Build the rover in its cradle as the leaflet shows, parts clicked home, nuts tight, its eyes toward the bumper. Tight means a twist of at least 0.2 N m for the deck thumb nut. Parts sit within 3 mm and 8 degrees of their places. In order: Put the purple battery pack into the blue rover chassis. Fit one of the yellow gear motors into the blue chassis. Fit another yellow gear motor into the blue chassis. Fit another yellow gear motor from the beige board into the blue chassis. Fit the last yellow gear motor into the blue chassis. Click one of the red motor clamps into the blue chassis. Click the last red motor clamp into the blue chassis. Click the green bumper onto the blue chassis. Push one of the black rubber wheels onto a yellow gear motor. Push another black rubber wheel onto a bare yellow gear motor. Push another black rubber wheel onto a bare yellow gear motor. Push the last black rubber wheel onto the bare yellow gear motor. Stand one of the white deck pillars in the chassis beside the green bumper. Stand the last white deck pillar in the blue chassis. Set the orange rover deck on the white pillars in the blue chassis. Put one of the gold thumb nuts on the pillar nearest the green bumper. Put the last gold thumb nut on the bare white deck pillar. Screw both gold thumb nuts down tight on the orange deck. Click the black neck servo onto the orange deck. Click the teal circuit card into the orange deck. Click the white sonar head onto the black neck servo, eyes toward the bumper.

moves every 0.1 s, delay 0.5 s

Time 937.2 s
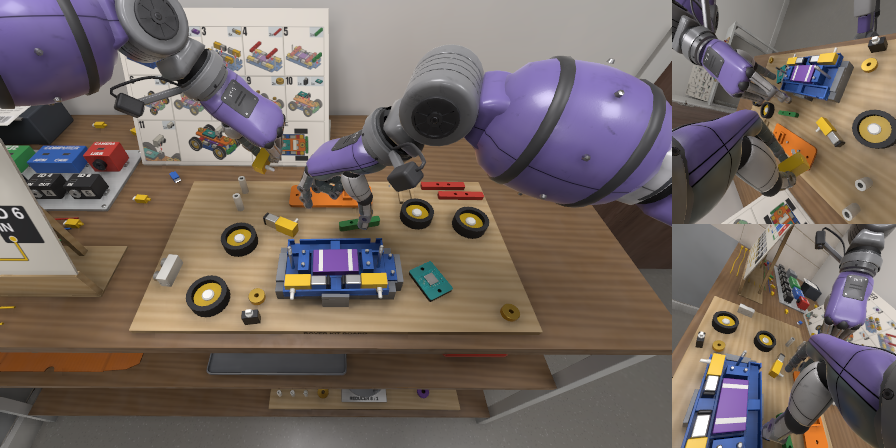C550 R503587326500600500410500544052t515501624i515592625m507544575r490541566e593548288 L473584354497592540406484530005t515467624i516440625m506455563r490457556e411522287 E500550

L499521513488486497500
L498521512488487497500e524516512
L498522510490490497500e523516509
L498520506494493498500
R500500500 L500514503
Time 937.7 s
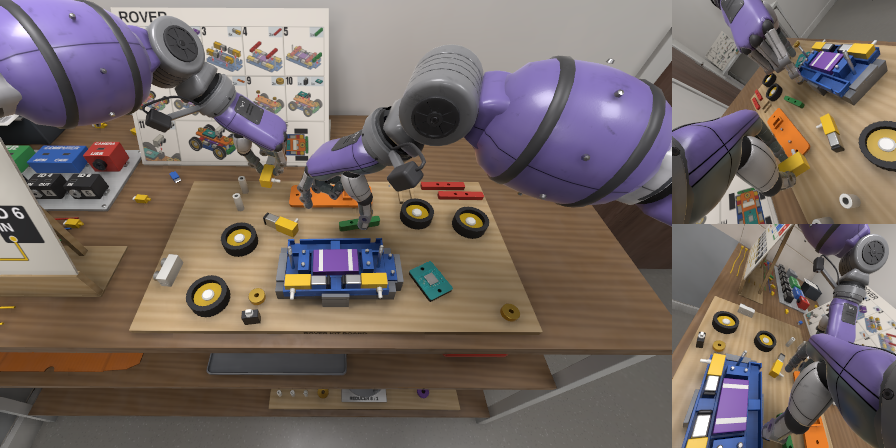C550 R503587326500600500410500544052t515501624i515592625m507544575r490541566e593548288 L472596359497599516400495507005t515467624i516440625m506455563r490457556e419530292 E500550

hold
hold
hold
L501489499500496500500
L504478496500492500500
